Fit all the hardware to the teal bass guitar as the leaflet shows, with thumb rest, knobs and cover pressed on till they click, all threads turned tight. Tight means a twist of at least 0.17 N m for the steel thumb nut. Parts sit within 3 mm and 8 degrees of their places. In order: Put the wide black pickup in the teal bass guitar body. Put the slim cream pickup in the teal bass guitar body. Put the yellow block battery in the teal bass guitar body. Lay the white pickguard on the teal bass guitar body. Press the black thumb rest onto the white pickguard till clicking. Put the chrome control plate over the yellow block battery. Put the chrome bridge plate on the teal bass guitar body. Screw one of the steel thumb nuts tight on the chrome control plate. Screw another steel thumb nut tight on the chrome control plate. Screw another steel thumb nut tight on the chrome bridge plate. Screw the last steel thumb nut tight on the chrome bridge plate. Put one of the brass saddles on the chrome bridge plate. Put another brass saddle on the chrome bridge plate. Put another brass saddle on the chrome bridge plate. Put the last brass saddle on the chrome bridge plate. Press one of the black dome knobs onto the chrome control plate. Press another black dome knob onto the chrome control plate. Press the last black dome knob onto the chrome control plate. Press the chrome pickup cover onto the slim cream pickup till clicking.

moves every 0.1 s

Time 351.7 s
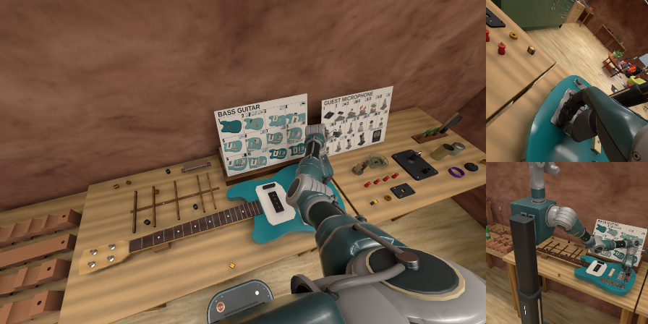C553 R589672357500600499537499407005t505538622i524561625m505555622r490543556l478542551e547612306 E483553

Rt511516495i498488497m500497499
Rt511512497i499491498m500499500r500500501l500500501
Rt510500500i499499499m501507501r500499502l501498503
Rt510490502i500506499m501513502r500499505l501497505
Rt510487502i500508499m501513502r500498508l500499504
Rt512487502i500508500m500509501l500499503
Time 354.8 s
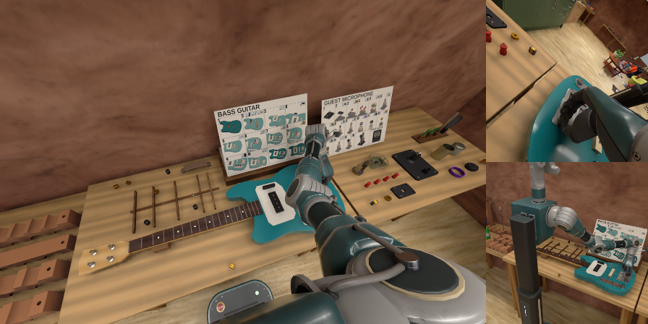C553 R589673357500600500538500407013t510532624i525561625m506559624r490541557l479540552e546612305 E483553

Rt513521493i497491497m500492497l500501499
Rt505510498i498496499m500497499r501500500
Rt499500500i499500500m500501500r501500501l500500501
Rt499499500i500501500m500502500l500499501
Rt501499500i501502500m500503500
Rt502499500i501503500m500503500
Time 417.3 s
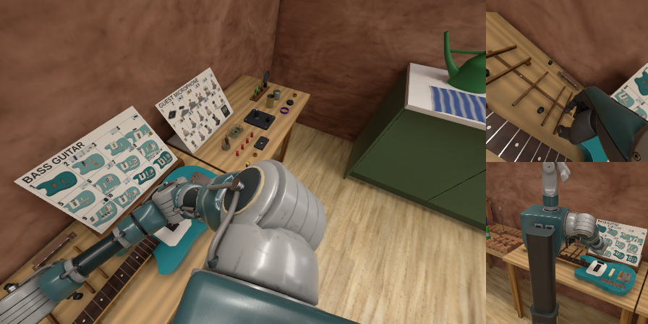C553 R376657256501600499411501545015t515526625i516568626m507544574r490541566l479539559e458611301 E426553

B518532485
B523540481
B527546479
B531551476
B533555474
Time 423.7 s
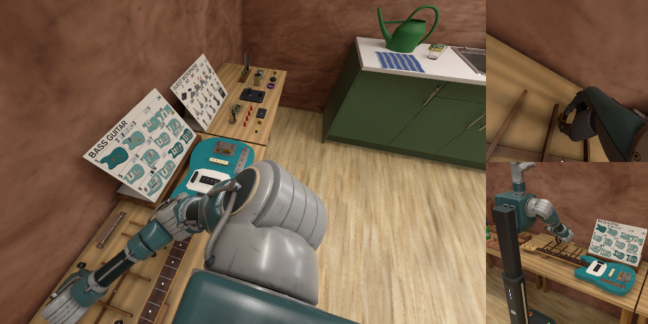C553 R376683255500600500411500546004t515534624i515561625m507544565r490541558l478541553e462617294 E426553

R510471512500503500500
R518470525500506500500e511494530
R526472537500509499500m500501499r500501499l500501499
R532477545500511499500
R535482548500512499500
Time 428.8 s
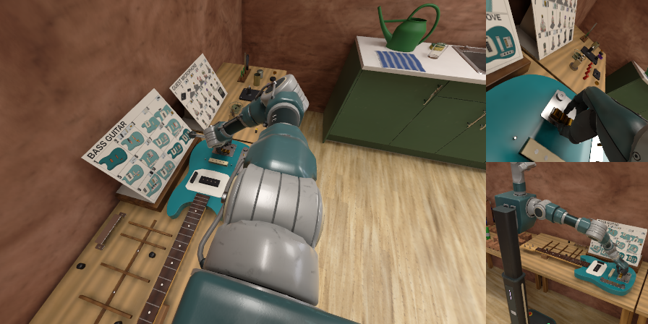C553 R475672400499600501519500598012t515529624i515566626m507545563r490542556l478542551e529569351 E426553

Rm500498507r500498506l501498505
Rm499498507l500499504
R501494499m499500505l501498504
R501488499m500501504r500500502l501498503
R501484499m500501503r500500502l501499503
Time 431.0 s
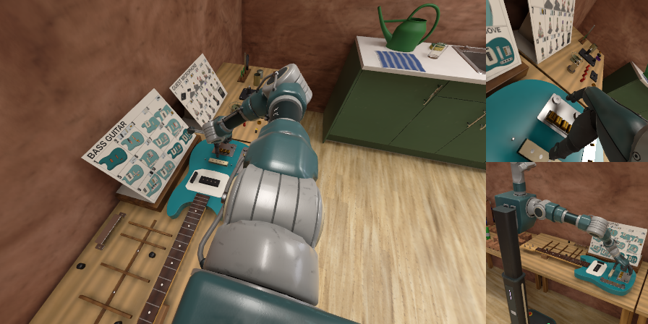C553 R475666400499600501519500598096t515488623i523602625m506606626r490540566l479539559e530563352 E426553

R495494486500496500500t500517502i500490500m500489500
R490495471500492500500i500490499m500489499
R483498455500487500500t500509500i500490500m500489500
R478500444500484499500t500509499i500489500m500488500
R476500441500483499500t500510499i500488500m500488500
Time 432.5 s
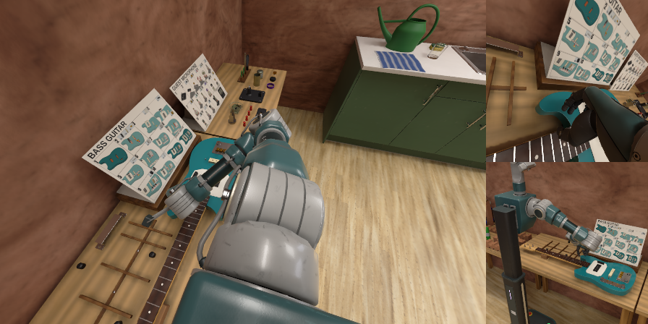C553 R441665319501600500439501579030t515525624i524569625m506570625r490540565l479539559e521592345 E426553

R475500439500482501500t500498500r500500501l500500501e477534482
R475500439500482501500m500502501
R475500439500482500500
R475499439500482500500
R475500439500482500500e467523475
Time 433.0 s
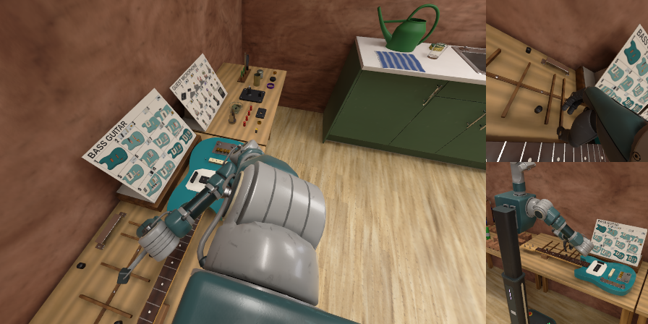C553 R429665290501600500418501557033t515523624i524571625m506571625r490540566l478539560e506610333 E426553

R475501439500482500500e465519474
R475503440500482500500e465517472
R476506440500482500500e466516470
R476509440500482501500e467513469
R477512441499482501500e469510468
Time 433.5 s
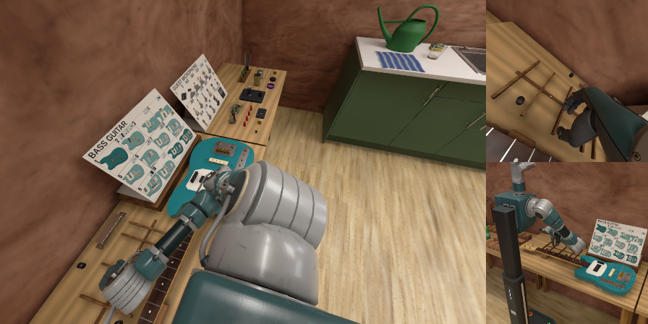C553 R414668255501600501403501523033t515523624i524571625m506571625r490540566l478539560e486620316 E426553

R478518446499484500500e473508468
R481524453500486500500e477507469
R488526467500490501500e486506477
R494523483499495501500
R499515495
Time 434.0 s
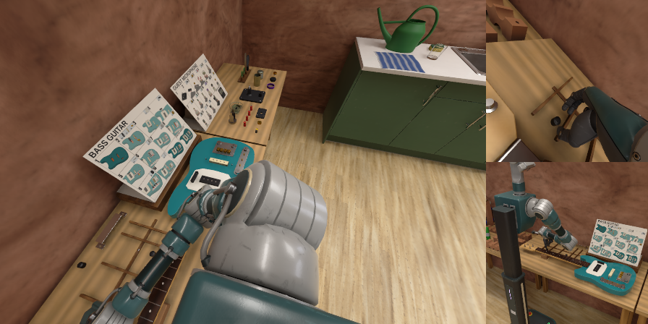C553 R406678235501600501400501502033t515523624i524571625m506571625r490540566l479539560e477623303 E426553

R501506498
R501501499500500500500
hold
hold
R500506499
R501513499t500501501i500498500m500498500
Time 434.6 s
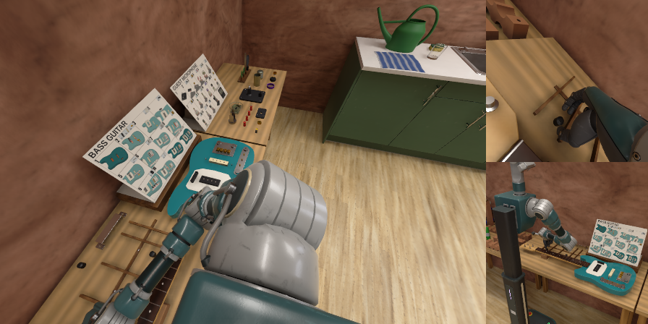C553 R405682235501600500400501501033t515523624i524571625m506571625r490540566l479539560e477624302 E426553

R501515499t500506501i500493500m500492500
R501512499t500511500i500488500m500488500
R501507499t500507500i500493500m500495500
Rt500507498i500497499m500497498r500500499l500500499
Rt500499500i500499500m500497500
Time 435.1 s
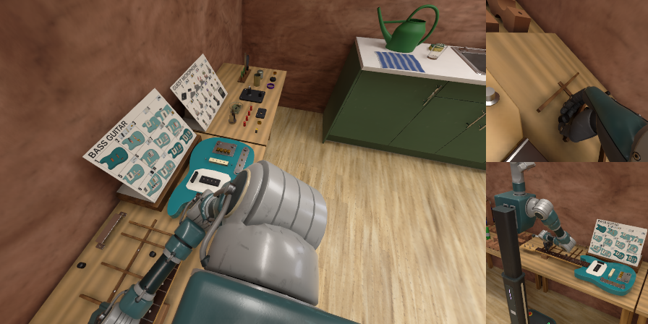C553 R405687234501600500400501501015t515532624i524562625m506562625r490540566l478539560e478625300 E426553

Rt500504499i499496499m500496499
Rt501509498i499493499m500495499r500500497l501501498
Rt501511497m500496498l501501497
R500499499t501511497m500495498r500500497
R500494499i499494498r500500497l500500498
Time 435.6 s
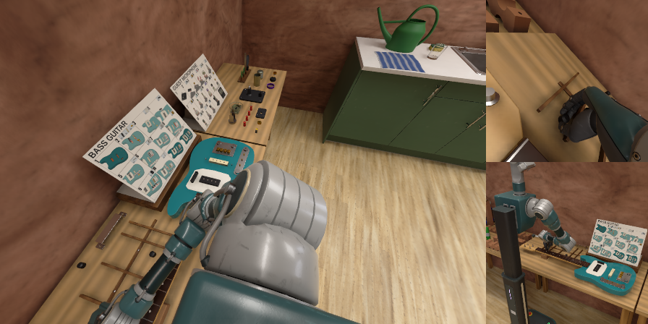C553 R405687234501600500400501501011t515533624i524560626m506559625r490540563l479540556e478625300 E426553

R500487499r500500497l500500498
R500479506500502500500r500500497l500500498
R499474515500506500500e498492514
R498472531500511500500r500501497l500501498
R497473545501516500500
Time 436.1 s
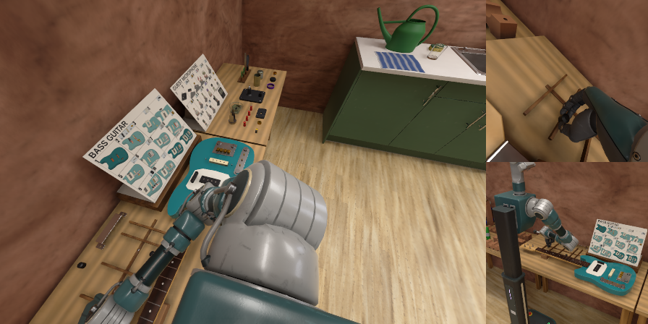C553 R405678239501600500400501507011t515533624i524559625m506559625r491540559l479540554e478622306 E426553

R498477554501520500500t501511497l500501498
R499482558500522500500t501513496i499494498m499494498r499501499l500501498e513492524
R501486560500523499500t501514495i499493497m499493497e513491524
R503489560500524499500t501515495r499501499e515491522
R506492560501525500500r500501499e516492519
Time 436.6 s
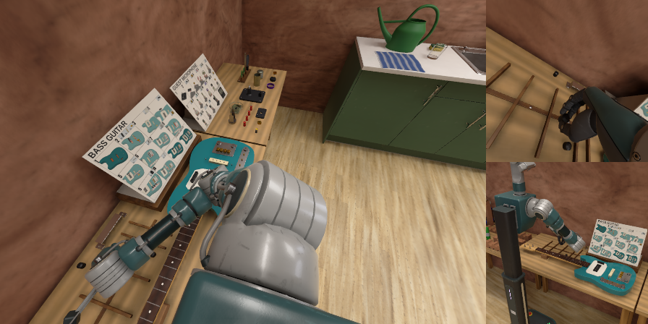C553 R404667273501600499413501549010t515534624i524559625m506559625r490542557l478542551e485618318 E426553

R508494561501525500500t501514496i498493498m500493497e517492518
R511496561501525500500e517492517
R513498560501526500500e518492516
R517499559501527500500e518492514
R520500558501527499500e518492513
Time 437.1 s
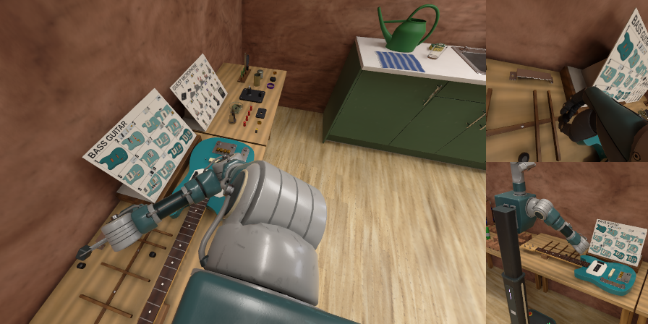C553 R410665306500600500445500584010t515534624i524559625m506559625r490542556l478542551e495614327 E426553

R523500557501527499500e518492513
R526499555501527500500e519492512
R529499553500527500500e520491512
R531499552500527500500e519491511
R534499551501527500500e519491510
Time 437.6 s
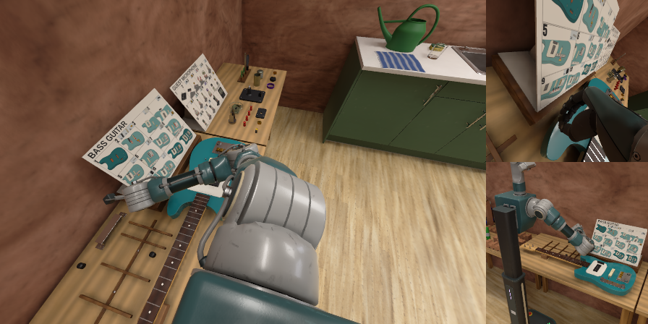C553 R424665336501600500492501600010t515534624i524559625m506559625r490542556l478542551e505609334 E426553

R537499548501527500500e520490510
R541499546501527499500e520489509
R543499545500527499500e521489508
R545499543500527500500t500513495r500501500e522488508
R547499540501527500500e522487508
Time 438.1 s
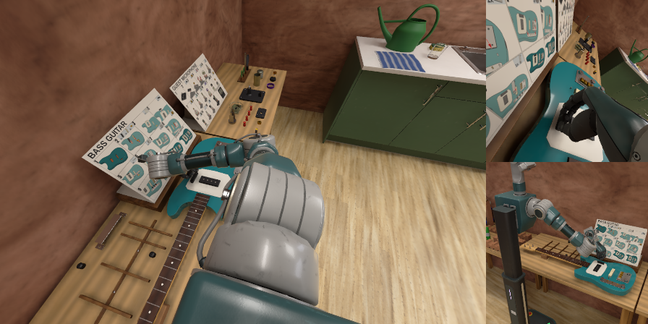C553 R446664361500600500542500591010t515534624i524559625m506559625r490543556l478542551e517603338 E426553

R550499538501526499500
R552499536500525499500
R553499533500525500500
R554499531501525500500
R556499529501524499500
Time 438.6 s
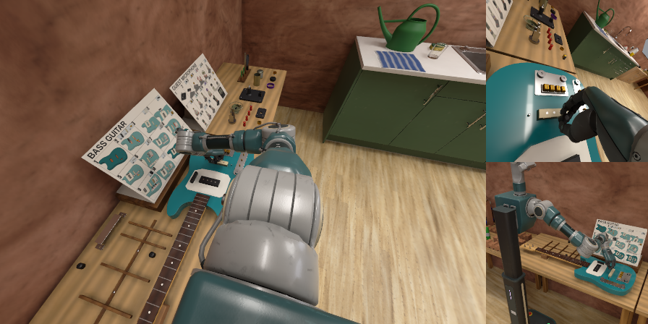C553 R473664380500600500579500562010t515534624i524559625m506559625r490543556l478542551e530596341 E426553

R557499527501524499500
R555499524501522500500e520486501
R552499521500520500500
R540500515500515500500
R526502508500510499500t500513496m500492496
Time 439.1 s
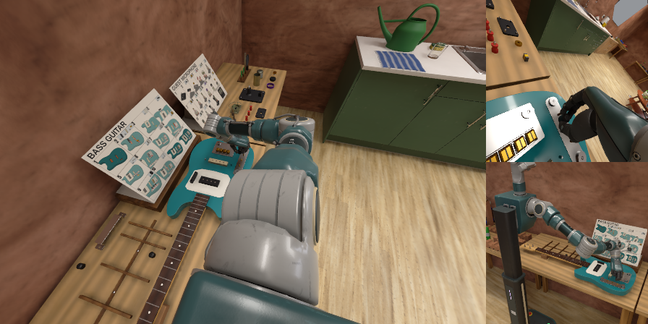C553 R499664393500600500596500528010t515534624i524559625m506559625r490543556l478542551e540590341 E426553

R513502503501505499500
hold
hold
R500499499500500500500
hold
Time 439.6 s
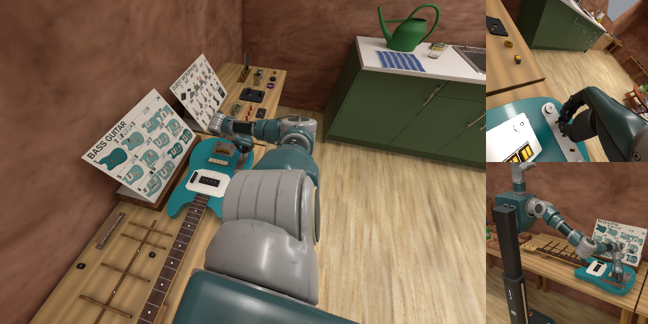C553 R503665394501600501597499524010t515533624i524559625m506558625r490543556l478542551e540590340 E426553

R500500499501500499500
R499502498503500498500
R499507498502500498500
R500513498
R500514499
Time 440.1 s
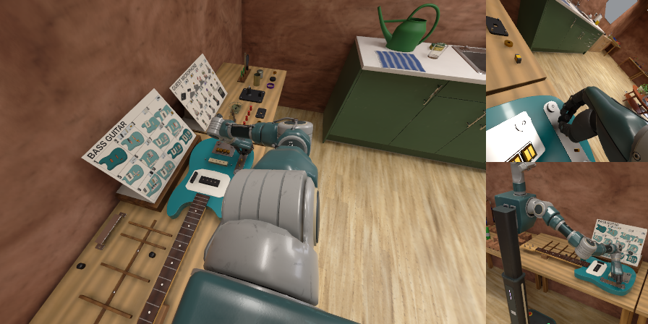C553 R503669394503600503597496524010t515533624i524559625m506558625r490543556l478542551e539592340 E426553

R500513499
R500508498
R500503498501500500500
hold
hold
Rt499508498i499496499m500495498
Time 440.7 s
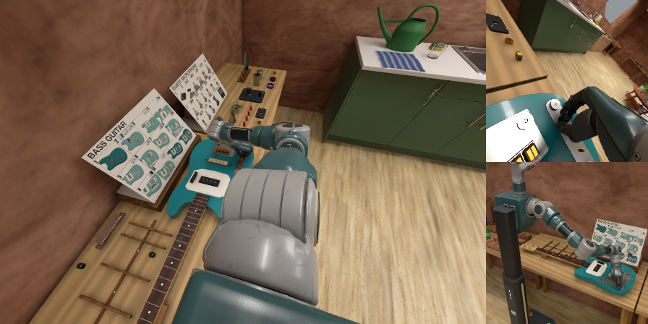C553 R502672394503600504597496524010t515533624i524559625m506558625r490543556l478542551e537594339 E426553

Rt500501500i500499500m500499500
Rt500499500i500501500m500501500
Rt500499500i500502500m500502500
Rt500498500i500502500m500502500
Rt500498500i500503500m500503500
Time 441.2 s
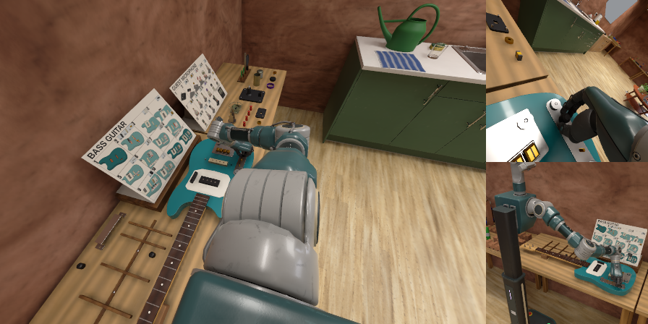C553 R502672394503600504597496524014t515531624i524561625m506560625r490543556l478542551e537595339 E426553

Rt500496500i500504500m500504500
Ri500503500m500503500
hold
Rt501500500i500501500m500502500r500498503l500498504
R501497499499500501500i500501500r500499503l500499503
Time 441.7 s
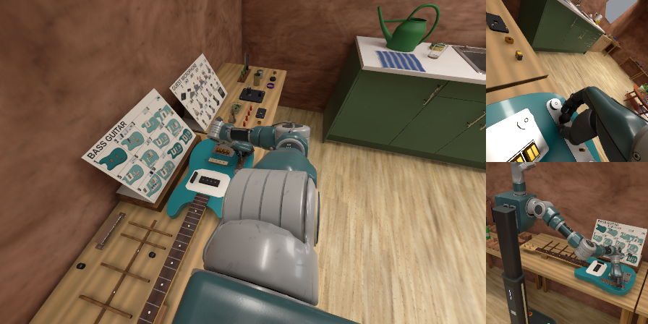C553 R502672394503600504597496524022t515528624i524565626m506564625r490543556l478542551e537595339 E426553

R503492500497500502500r500498506l501498506
R503487501497500503500t500504501i500495500m500496501r500498508l501499506
R501485500
R499487498t499502500i500498500m500498500r500500503
R499492498t500508498i499496499m500496499
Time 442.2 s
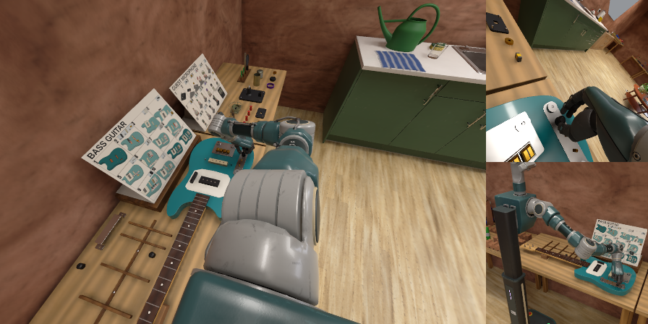C553 R502667394500600500597500524016t515531625i524561626m506562626r490540566l479539559e540591340 E426553

Rt500502500i500499500m500499500
hold
Rt500501500i500497500m500497500
Rt500505500i500495500m500495500
Ri500495500m500495500
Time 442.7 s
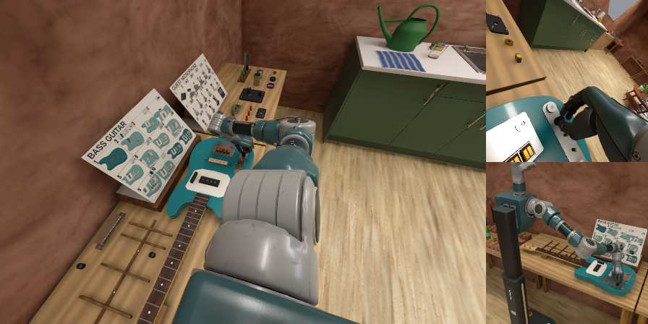C553 R502666394500600500597500524007t515536624i524557625m506558625r490540566l479539559e540591340 E426553

Rt500504500i500495500m500495500
Rt500505500i500494500m500495500
Ri500497500m500497500
R500501499t501512496i498494497m500495497r500500499l500500499e498498502
R500504499t503529486i496485493m499486492r500500497l500500498
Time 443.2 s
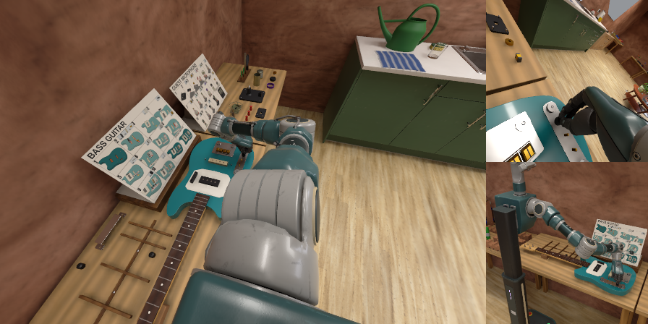C553 R502666394500600500597500524000t515544624i524551625m506551624r490540565l479539559e540590340 E426553

R500507499t506539476i494479490m498481488l501500497
R500509498t504529484i495484493m499486492r500500497l501501497
R502512498t503519490i496492496m499491495r500500497
R503515498499500500500t505528483i495485492m499486491r500500497l500500498
R503516497t509542467i493477486m499478485r500500497l500500498
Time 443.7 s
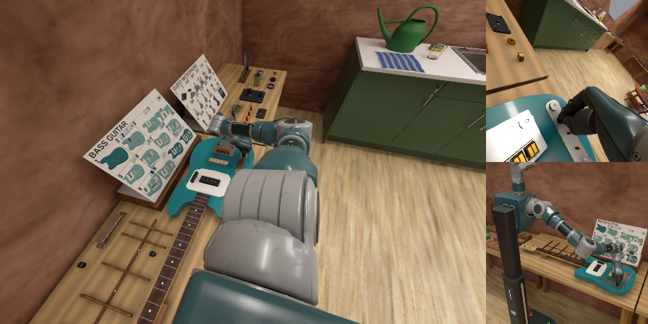C553 R501668396500600501597500524000t514549621i524548624m505549623r490540560l479540555e538592342 E426553

R504516497r500500497l500500498
Rl500501498
Rt509540469r500501498l500501498
Rl500501498
R505513498t507535476i494482490m499482489r499501498
R505506498t505528484i495486493m499486492r499501499l500501499
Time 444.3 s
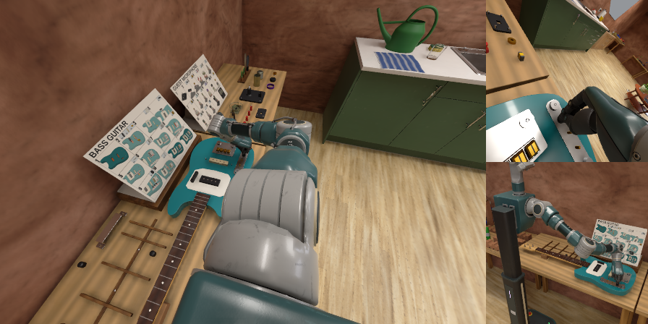C553 R502668397500600501597500524000t515550621i523546624m505548623r490541557l478541551e538592342 E426553

R506501498t505525486i496488494m500488493
R506497498t503512494i498496497m500496497r500500502l500499501
R506495498t501498500i499503500m501502500r500499506l501498504
Rt500483503i501512501m501512502r500499505l501498505
Rt500478503i501516501m501516502r500499507l500499504
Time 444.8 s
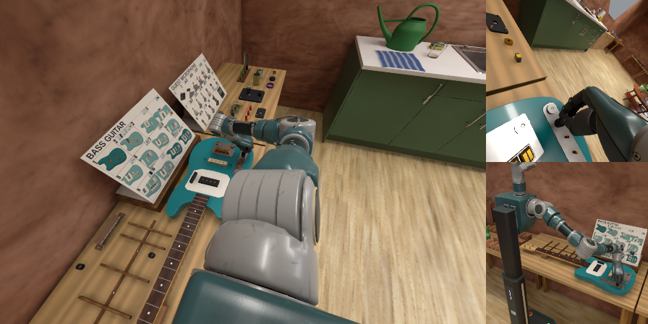C553 R503667394500600500597500524000t515544622i524555625m506555624r490540562l479540555e540590340 E426553

R500498497t500477503i500516500m501516501
Ri499510500r500500502l500500502
Ri499504500r500500501
Rl501500502
Rr500500501
R500501499
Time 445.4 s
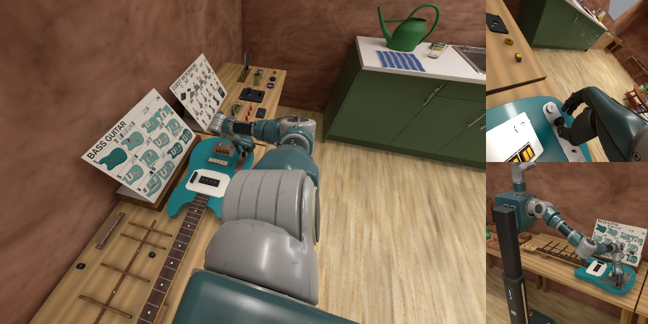C553 R503666394500600500597500524027t515526624i524568625m507568625r490540566l479540559e540590340 E426553

R500507499l500500501
R500511498t500504500i500496500m500497500
R500510498t500510500i500491500m500491500
R501507499t500503500i500499500m499499500
R501503499i500499500m499500500
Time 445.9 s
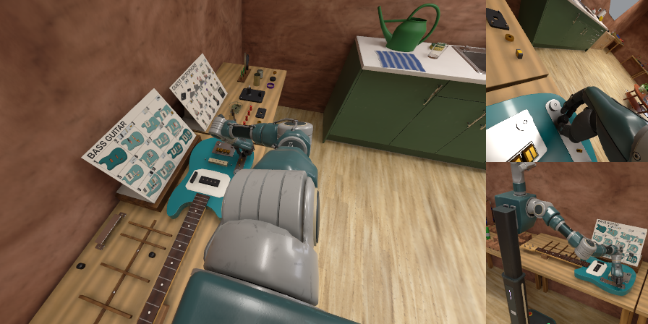C553 R503671394500600500597500524017t515531624i524562625m507562625r490540566l479540559e539593339 E426553

Ri500496500m500497500
Ri500495500m500496500
Ri500495500m500496500
R500497498t500502500i500499500m500499500
Rt501509498i499497499m500497499r500500498l500500499
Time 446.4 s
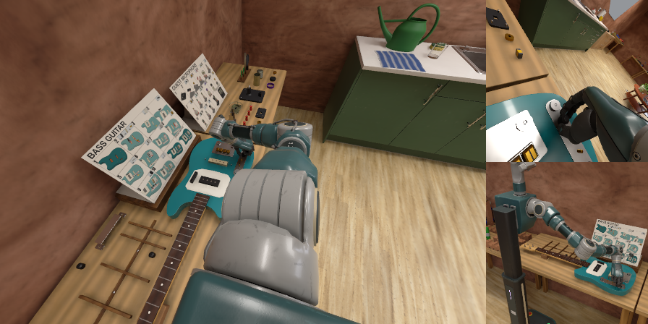C553 R503671394500600500597500524015t515529624i524559626m506560625r490540566l479540559e539593339 E426553

R500497499t501514496i499494497m500495497r500500497l501500497
R501498499t501510497i499495498m500496498
R501498499t501511497i499494498m500496498r500500497l501501497
Rt501512497m500495498r500500497
R501498499t500507498i499496499m500497499r500500499l500500499
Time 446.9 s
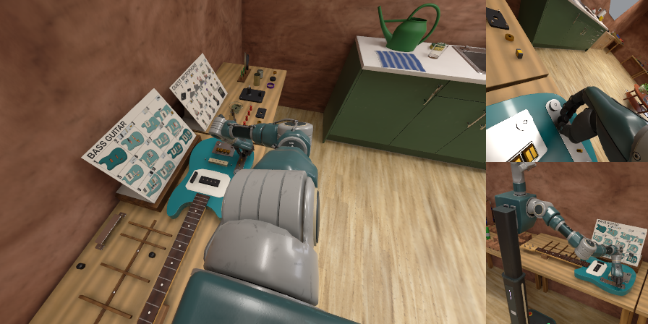C553 R503671394500600500597500524012t515532624i524558625m506560624r490540562l479540556e539593339 E426553

R501500499t500501500i500499500m500499500r500500501l500499501
Rt500499500i500501500m500501500r500500502
Rt500499500i500502500m500502500
R500498499t500498500i500503500m500503500
R500491499t500498500i500503500m500503500
R501481499t500496500i500504500m500504500
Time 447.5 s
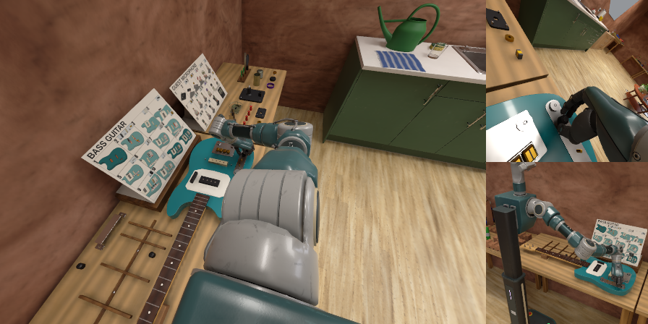C553 R503669394500600500597500524018t515529624i524561625m506562625r490540563l479539557e539592339 E426553

R501471498t500498500i500506500m500504500r500500501l500500501e508483506
R501469498m500504501r500500502l500500502e508481506
R500474499
R500482499l500500502
R500491499t500499500r500500501
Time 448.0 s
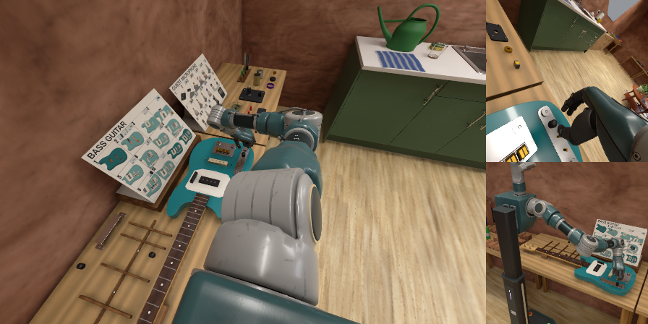C553 R503657394500600500597500524026t515526624i524567625m506567625r490540565l478539559e543585342 E426553

hold
hold
B499501503
R501499498 B495507515
B488516533
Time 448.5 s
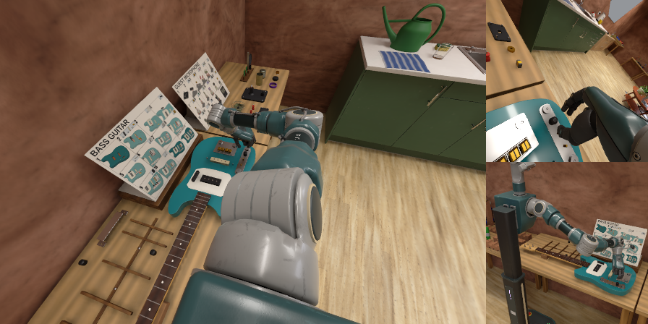C553 R503656394500600500597500524027t515526624i524567625m506567625r490540566l478539559e544585341 E426553

B482524550
B479528560
B479528560
B481524553
B486517538
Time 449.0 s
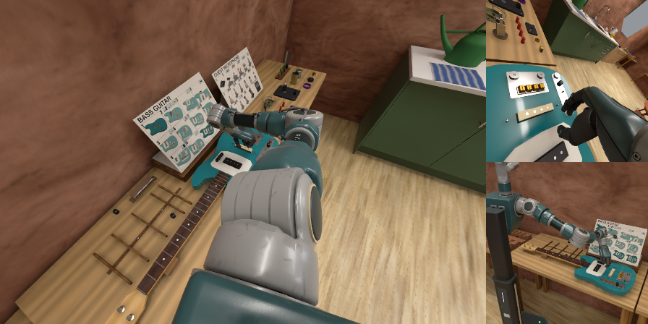C553 R503656395500600500597500524027t515526624i524567625m506567625r490540566l478539559e545585344 E426553

B493508519
hold
hold
hold
hold
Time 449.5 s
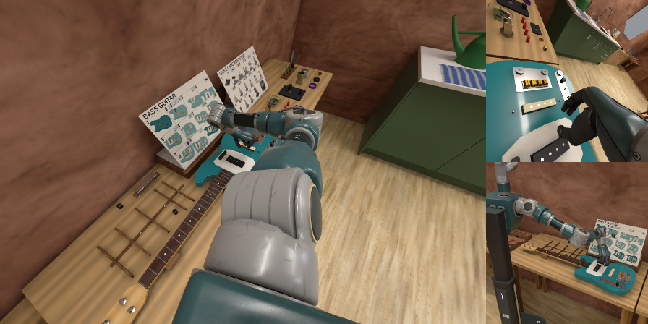C553 R503656394500600500597500524027t515526624i524567625m506567625r490540566l478539559e543585341 E426553

hold
hold
hold
hold
hold
R494499491500497500500
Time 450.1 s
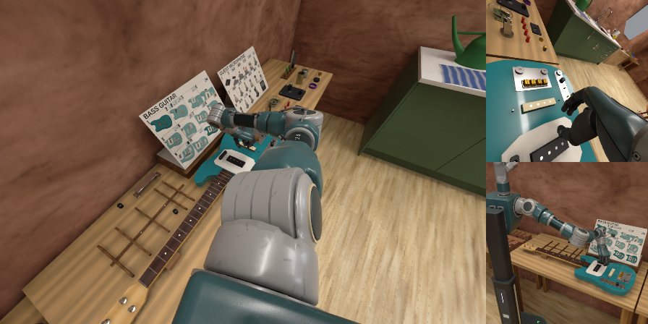C553 R503656394500600500597500524027t515526624i524567625m506567625r490540566l478539559e543585342 E426553

R486499482500493500500t500497500i500503500m500503500
R476500471500488500500
R466501463500484500500m500503500
R458501458500481500500i500501500e488504503
R454501457500479500500e482507504
